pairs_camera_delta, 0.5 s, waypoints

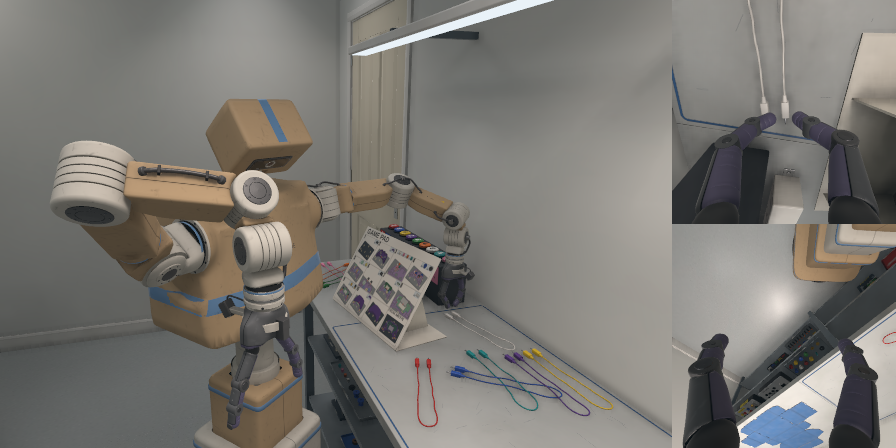R -105 260 705, 0 97 25, 54 -21 81, 126, tips 0 -74 146, 0 74 147. L 388 266 1525, 0 97 25, -86 13 -49, 18, tips 0 18 146, 0 -17 147. Base. Camera 699, 0 -97 -25

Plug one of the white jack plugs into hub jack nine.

R: position x=+0 y=+0 z=+0 rotation rx=+0.0 ry=+0.0 rz=-0.1 index index_x=+0 index_y=+0 index_z=+0 | L: position x=-4 y=+41 z=+15 rotation rx=-0.4 ry=-0.5 rz=-0.1 grip=+1 thumb thumb_x=+0 thumb_y=+0 thumb_z=+0 index index_x=+0 index_y=+0 index_z=+0 | base forward=+0 left=+0 turn_left=+0.0
